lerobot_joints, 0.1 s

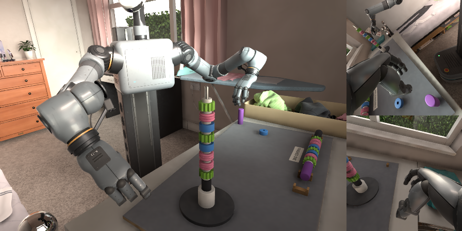R joints 54 39 -18 58 69 -74 7, 738 -278 172, -16 39 -91, 98 18 -9, 30, tips 17 14 108, 27 78 109, 6 44 74, -13 40 67. L joints -26 52 38 129 103 -97 -53, 330 392 158, -3 -2 -100, -34 94 -1, 40, tips 17 -19 123, 26 -75 125, 6 -75 125, -13 -40 67. Torso joints 610. Base. Camera 1146 -368 489, -85 40 -34, 44 89 -5
{"right_j1.pos": 53.6, "right_j2.pos": 39.4, "right_j3.pos": -18.3, "right_j4.pos": 58.3, "right_j5.pos": 68.6, "right_j6.pos": -73.5, "right_j7.pos": 6.7, "right_grip.pos": 31, "right_thumb_x.pos": 16.7, "right_thumb_y.pos": 14.5, "right_thumb_z.pos": 108.0, "right_index_x.pos": 26.8, "right_index_y.pos": 77.6, "right_index_z.pos": 109.1, "right_middle_x.pos": 5.6, "right_middle_y.pos": 43.5, "right_middle_z.pos": 74.5, "right_ring_x.pos": -13.1, "right_ring_y.pos": 40.1, "right_ring_z.pos": 66.8, "left_j1.pos": -26.5, "left_j2.pos": 52.3, "left_j3.pos": 38.4, "left_j4.pos": 129.2, "left_j5.pos": 102.5, "left_j6.pos": -96.5, "left_j7.pos": -53.1, "left_grip.pos": 41, "left_thumb_x.pos": 16.8, "left_thumb_y.pos": -18.8, "left_thumb_z.pos": 123.3, "left_index_x.pos": 26.1, "left_index_y.pos": -75.0, "left_index_z.pos": 124.7, "left_middle_x.pos": 5.6, "left_middle_y.pos": -74.9, "left_middle_z.pos": 124.6, "left_ring_x.pos": -13.1, "left_ring_y.pos": -40.4, "left_ring_z.pos": 66.9, "t1.pos": 610.0, "forward.pos": 0.0, "left.pos": 0.0, "turn_left.pos": 0.0}

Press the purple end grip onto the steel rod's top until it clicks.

{"right_j1.pos": 53.6, "right_j2.pos": 39.4, "right_j3.pos": -18.3, "right_j4.pos": 58.4, "right_j5.pos": 68.5, "right_j6.pos": -73.6, "right_j7.pos": 6.8, "right_grip.pos": 31, "right_thumb_x.pos": 16.8, "right_thumb_y.pos": 13.7, "right_thumb_z.pos": 108.0, "right_index_x.pos": 26.4, "right_index_y.pos": 77.6, "right_index_z.pos": 109.2, "right_middle_x.pos": 5.6, "right_middle_y.pos": 44.2, "right_middle_z.pos": 74.1, "right_ring_x.pos": -13.3, "right_ring_y.pos": 40.1, "right_ring_z.pos": 66.9, "left_j1.pos": -33.1, "left_j2.pos": 52.4, "left_j3.pos": 42.5, "left_j4.pos": 126.3, "left_j5.pos": 105.1, "left_j6.pos": -98.8, "left_j7.pos": -64.8, "left_grip.pos": 42, "left_thumb_x.pos": 16.0, "left_thumb_y.pos": -18.4, "left_thumb_z.pos": 123.8, "left_index_x.pos": 26.2, "left_index_y.pos": -75.5, "left_index_z.pos": 124.9, "left_middle_x.pos": 5.6, "left_middle_y.pos": -74.8, "left_middle_z.pos": 124.6, "left_ring_x.pos": -13.1, "left_ring_y.pos": -39.6, "left_ring_z.pos": 66.4, "t1.pos": 609.4, "forward.pos": 0.0, "left.pos": 0.0, "turn_left.pos": 0.0}
